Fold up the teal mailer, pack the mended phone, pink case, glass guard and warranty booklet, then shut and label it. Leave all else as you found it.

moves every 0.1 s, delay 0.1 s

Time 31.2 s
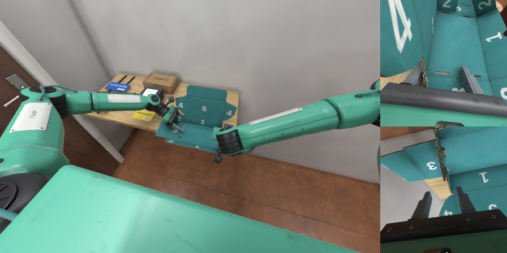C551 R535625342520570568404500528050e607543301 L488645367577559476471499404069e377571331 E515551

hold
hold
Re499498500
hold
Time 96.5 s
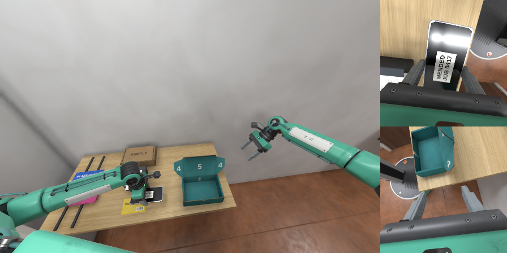C539 R567641362444582488491509599072e632581281 L442675323509600501510500401074e353609278 E510539

L559499510e550536531
L559499509e552532529
L558499510501501499500e553526527
L556500510e554522525
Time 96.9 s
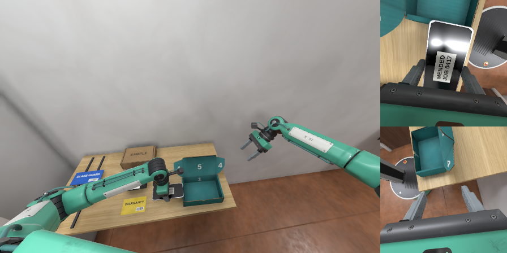C539 R567641361444582488491509599072e631582281 L468676327508600501510500401074e374626291 E510539

L556499509e555518524
L556499509e556513523
L556499509e556509521
L556499509e556506518
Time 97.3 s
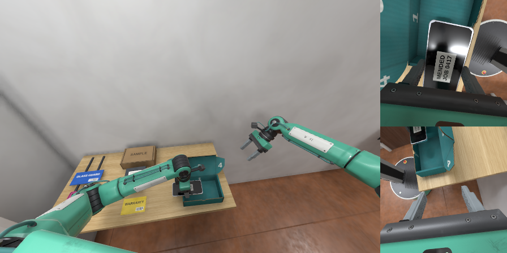C539 R567641361444582488491509599072e631581281 L493676331509600501509500400074e398633301 E510539

L552499508500501500500e552503515
L532499505
hold
hold
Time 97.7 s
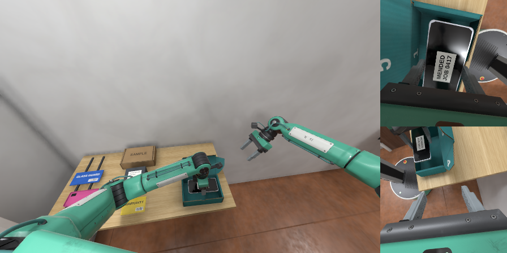C539 R567641361444582488491509599072e630581281 L510676334508600501508500400074e417635307 E510539

hold
hold
R500499499
L499499500
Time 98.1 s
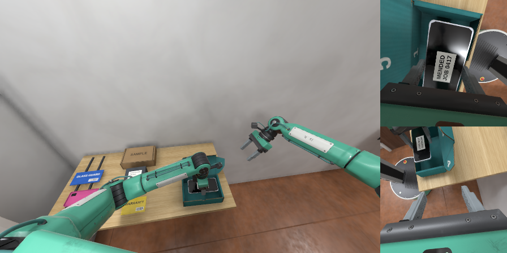C539 R567641361444582488491509599072e631581281 L510676334509600501509500400074e418635307 E510539

L498499500
hold
hold
hold
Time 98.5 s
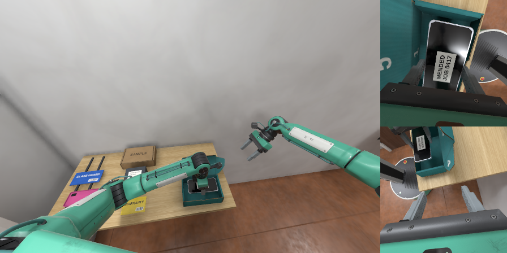C539 R567641361444582488491509599072e631581281 L510676334509600501509500400074e418635307 E510539

hold
L499513501
L499527502e503510488
L499533502e506516482
L499532502e508517479
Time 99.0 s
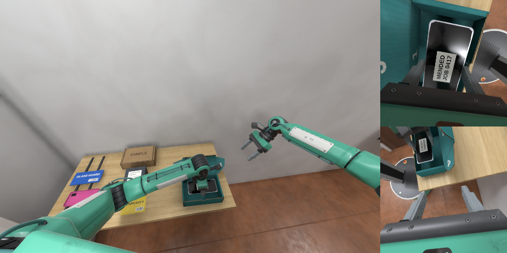C539 R567641361444582488491509599072e631581281 L510682335508600500509500400074e418637304 E510539

L499528502e509515480
L499522501e507510486
L499516500e504505494
L499511500500500500510e502502498
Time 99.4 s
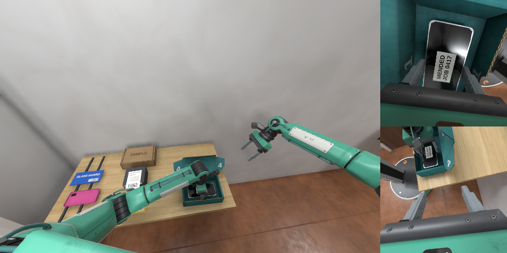C539 R567641361444582488491509599072e631581281 L510695336508600500508500400074e421644296 E510539

L499505499500500500507e501500500
hold
hold
hold
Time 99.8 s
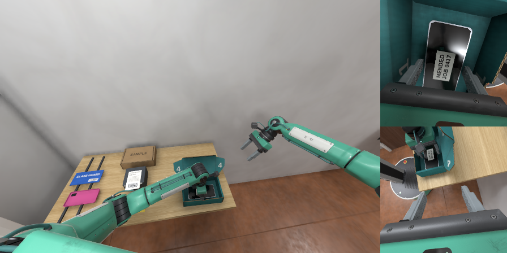C539 R567641361444582488491509599072e631581281 L510699336508600501508500400081e421644295 E510539

hold
L499481499
L499463498
L496458498
L490463497e491493509
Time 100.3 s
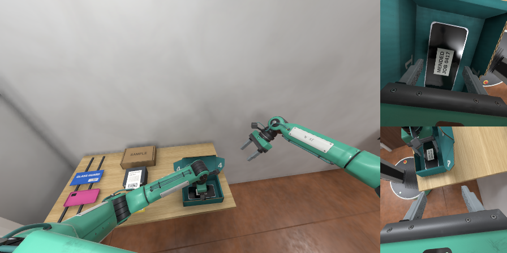C539 R567641361444582488491509599072e631581281 L510691336508600501509500400081e421643297 E510539

L478471496e480493505
L465479496e470494499
L453488496500499500500e459495492
L444494496500499500503e451493487
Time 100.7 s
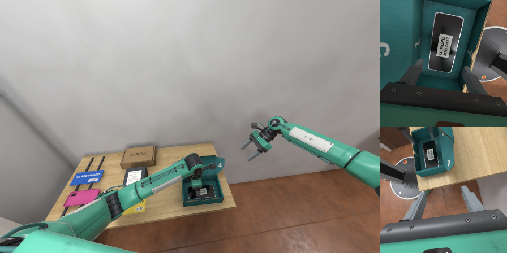C539 R567641361444582488491509599072e631581281 L501678335508600501509500400081e412641298 E510539

L440497496e448490484
L440498496e447486482
L440498496e448483480
L439498496e449479479
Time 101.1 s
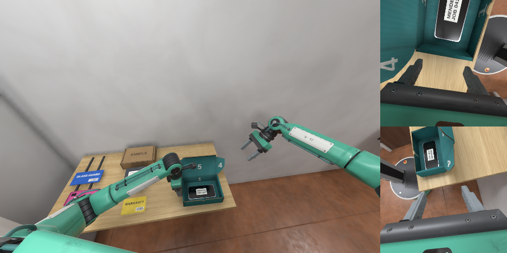C539 R567641361444582488491509599072e631581281 L476676334509600501509500400084e390636291 E510539

L439499496e450476478
L440499496500499500503e452472477
L440499496
L440499496
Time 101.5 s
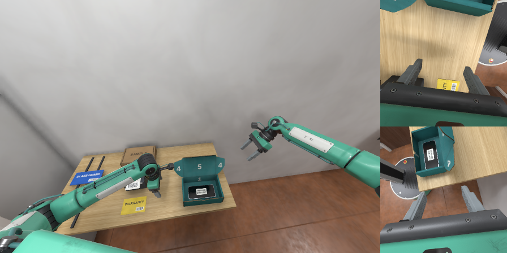C539 R567641361444582488491509599072e631581281 L450675333509600501510500401087e367626281 E510539

L440499497
L440499498
L440500498
L440500497499499500503
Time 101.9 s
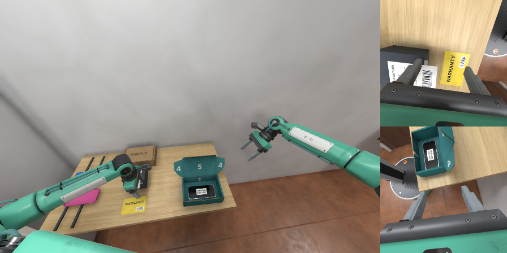C539 R567641361444582488491509599072e632582281 L424675332509600501510500401087e350609271 E510539

L440500497e475448487
L440500497
L440499497
L440499497
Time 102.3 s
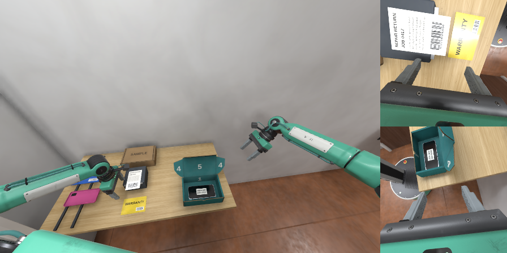C539 R567640362444582488491509599072e632581281 L398675332509600501511500401090e338585264 E510539

L440500497
L441500497500499500503
L442503497
L443508497
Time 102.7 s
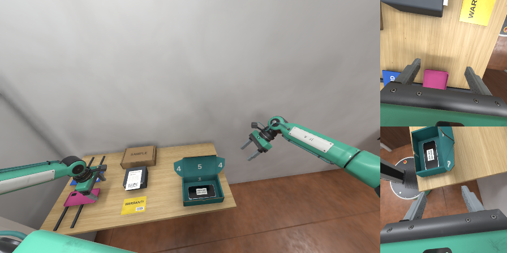C539 R567640362444582488491509599072e632581281 L371675332509600501512500401093e335564264 E510539

L445517497
L450521498
L470515497
L491504498500499501503
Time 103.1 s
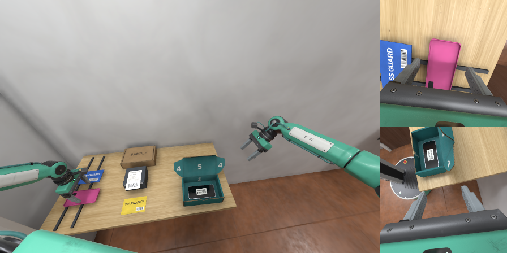C539 R567640362444582488491509599072e632581281 L347682331509600501512500401093e335562264 E510539

L501499499
hold
hold
hold
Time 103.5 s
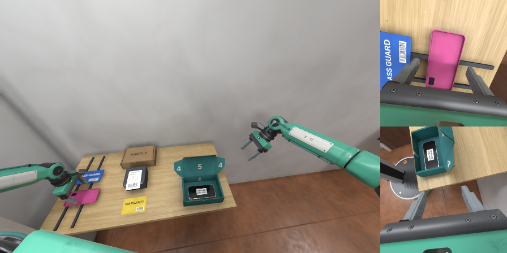C539 R567641362444582488491509599072e632581281 L345683331509600501513500401096e335564264 E510539

hold
hold
L502498498
L502497498
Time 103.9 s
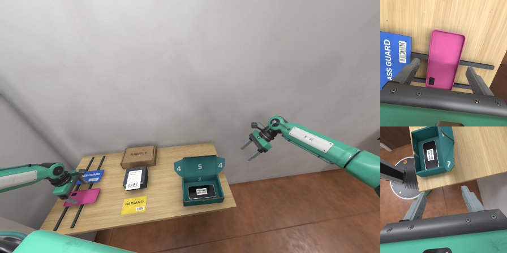C539 R567640362444582488491509599072e632581281 L345684331509600501513500401096e335564263 E510539

hold
hold
hold
L494510497
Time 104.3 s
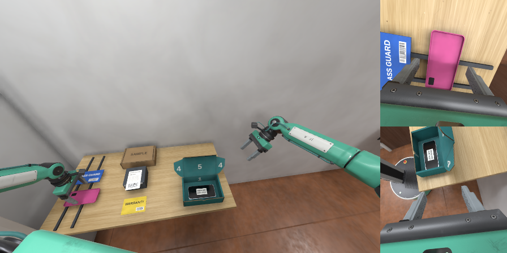C539 R567640362444582488491509599072e632581281 L345683331509600501513500401096e335563264 E510539

L488521496
L490525497
L495522499
L499518499
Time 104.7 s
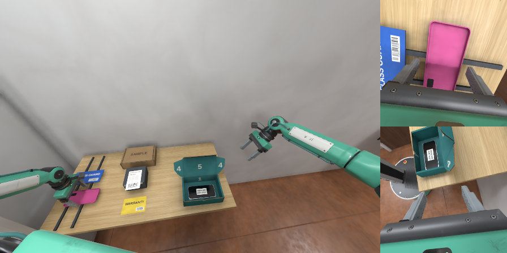C539 R567640362444582488491509599072e632581281 L341692330509600501513500401096e335571262 E510539

L501512499
L501505499
hold
hold
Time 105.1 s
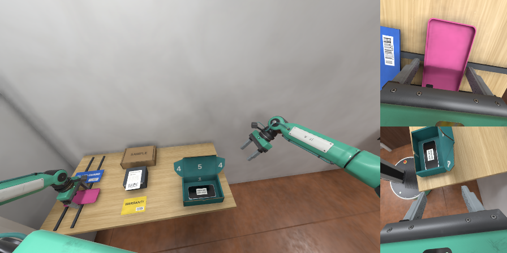C539 R567640362444582488491509599072e632581281 L341697330509600501513500401096e336578262 E510539

L500499499500500500480
hold
hold
L501499498
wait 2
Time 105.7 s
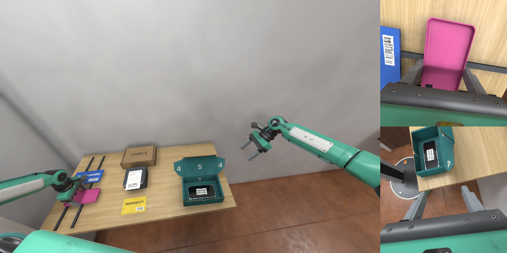C539 R567640362444582488491509599072e632582281 L341697330509600501513500401078e336578261 E510539

hold
L501490499
L501478499
L500466499
L501460498
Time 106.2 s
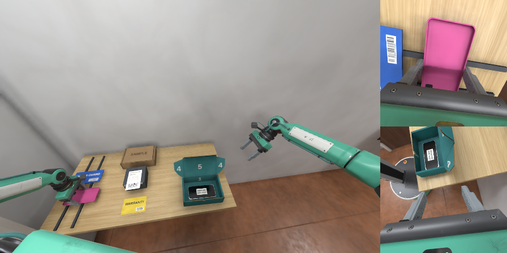C539 R568640362444582488491509599072e632581281 L341693330509600501513500401078e336574262 E510539

L508461498
L517467499
L533478500
L547488500
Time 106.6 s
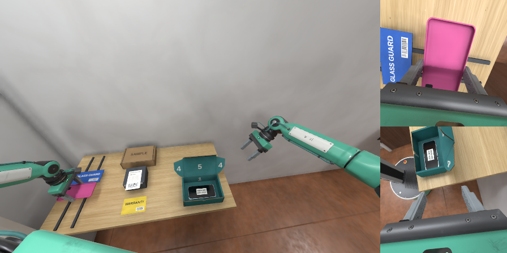C539 R567640362444582488491509599072e632582281 L344677330508600501513500401078e335555265 E510539

L556495500500501500500
L560498501
L561499501
L561498501
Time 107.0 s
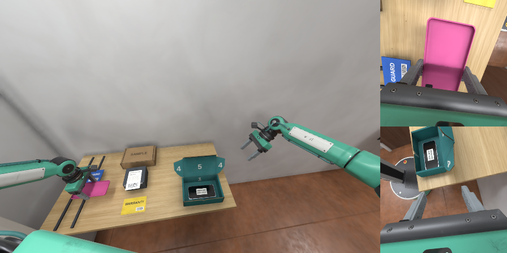C539 R567640362444582488491509599072e632581281 L367675331508600501512500401078e335560264 E510539

L561498501
L561499502501501500500
L561499502
L561499501
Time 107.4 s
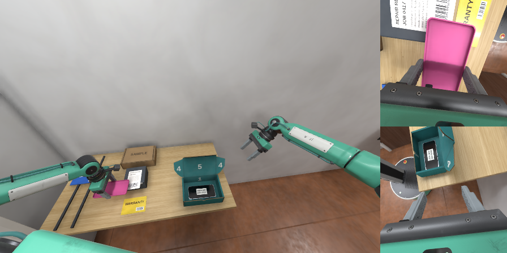C539 R567640362444582488491509599072e632581281 L393675332508600501512500401078e337582263 E510539

L561499501
L561499501
L561499501500501499500
L561499501
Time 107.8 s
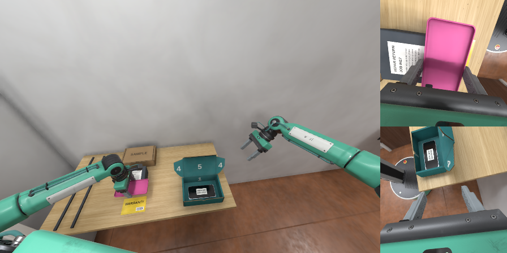C539 R567640362444582488491509599072e632581281 L420675332508600501511500401078e348607268 E510539

L560499500e541539526
L560499501e544535527
L559499502e546532527
L558500501
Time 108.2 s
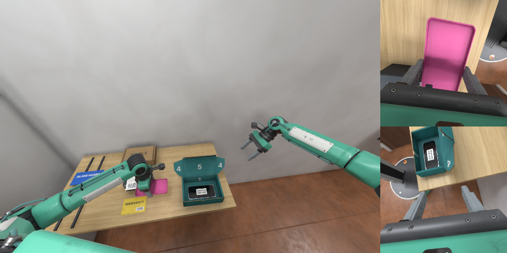C539 R567641361444582488491509599072e631582281 L446675333509600501510500401078e365625279 E510539

L557500501501501500500
L557499501
L556499502
L556500502e551512522
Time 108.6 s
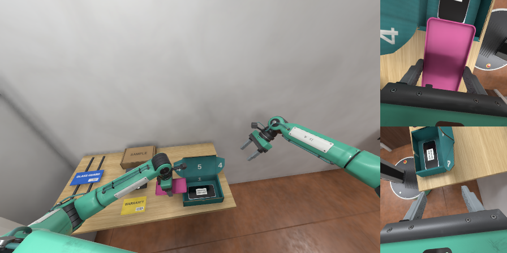C539 R567641361444582488491509599072e631581281 L471675333509600501510500400078e387636288 E510539

L556500502e550508521
L555500502500501499500
L555500502
L551499502
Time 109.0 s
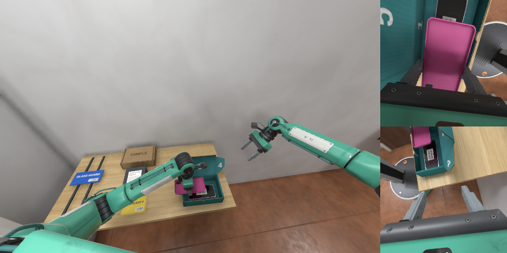C539 R567641361444582488491509599072e631581281 L496676334509600501509500400078e409641296 E510539

L532498501
L510499499
hold
hold
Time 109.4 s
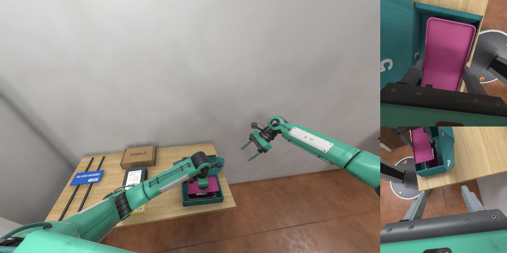C539 R567641361444582488491509599072e631581281 L510676335509600501509500400078e422642299 E510539

hold
hold
L499500500
L498500500
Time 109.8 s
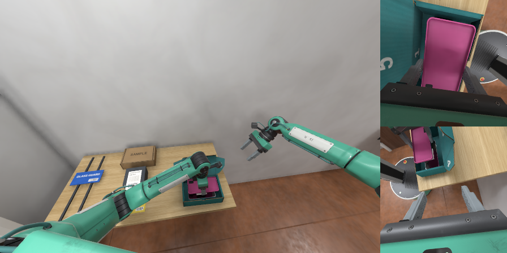C539 R567641361444582488491509599072e631581281 L510676335509600501509500400078e422642299 E510539

hold
hold
hold
hold
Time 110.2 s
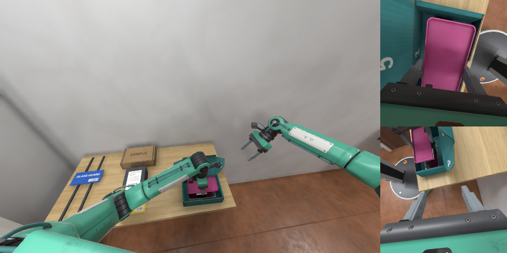C539 R567641361444582488491509599072e631581281 L510676335509600501509500400078e422642299 E510539

L499513500e499499501
L499527502
L498532503
L499530502500500500500
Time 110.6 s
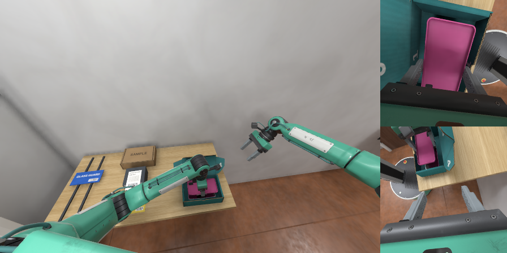C539 R567641361444582488491509599072e631581281 L510684336509600501509500400078e421643298 E510539

L499525501
L499519500
L499514500
L499510499500500500507
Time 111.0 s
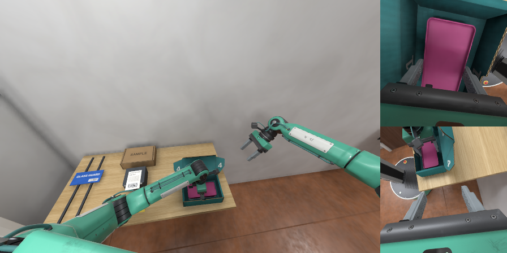C539 R567641361444582488491509599072e631581281 L510694336509600501509500400078e422645295 E510539

L499505499
hold
hold
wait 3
L499481499e498495507
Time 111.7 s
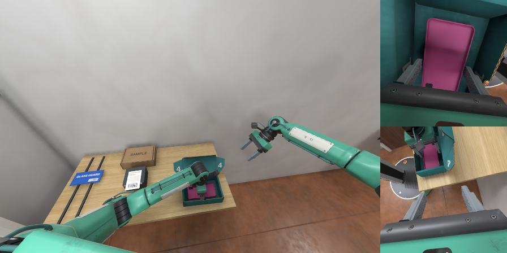C539 R567641361444582488491509599072e631581281 L510697336509600500509500400085e422645294 E510539

L498463498e497493511
L493460497e494493510
L486466497
L473474496
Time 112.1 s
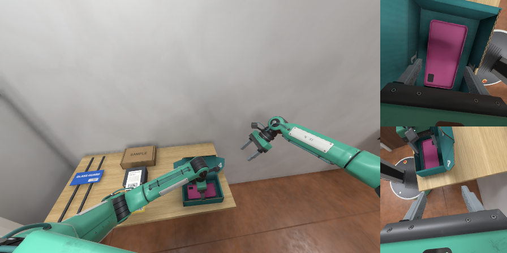C539 R567641361444582488491509599072e631581281 L509685336509600501509500400085e420643297 E510539

L460483496
L449491495e455494491
L442496495500499500503e448491487
L439498495e447488483
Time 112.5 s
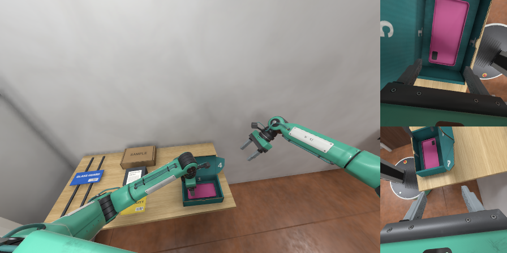C539 R567641361444582488491509599072e631581281 L493677335509600501509500400085e406641295 E510539

L439498495e448485481
L440498496e449482480
L440498498e451479480
L440499500e453475480
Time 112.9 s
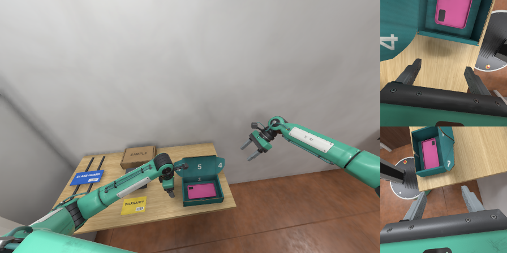C539 R567641361444582488491509599072e631582281 L467676334509600501510500400088e382635287 E510539

L440499502500500500503e456472480
L441499505e460470481
L441499507500499501500e464468483
L441499510
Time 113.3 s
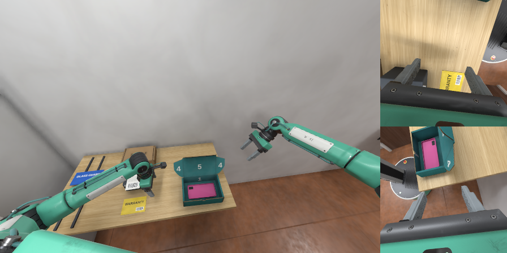C539 R567641361444582488491509599072e632581281 L441675335509600501510500400091e362622278 E510539

L441499512
L442500512
L442500513500500500503
L442499513
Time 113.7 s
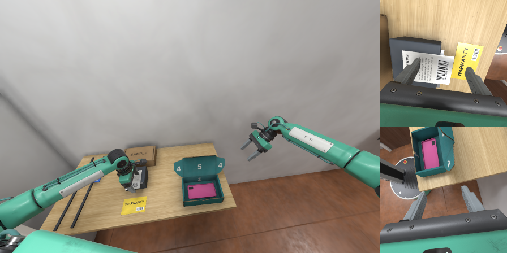C539 R567641361444582488491509599072e632582281 L416675341509600501511500401091e349608271 E510539

L442499514500499500505
L442500513
L442499513500499501506
L442499513
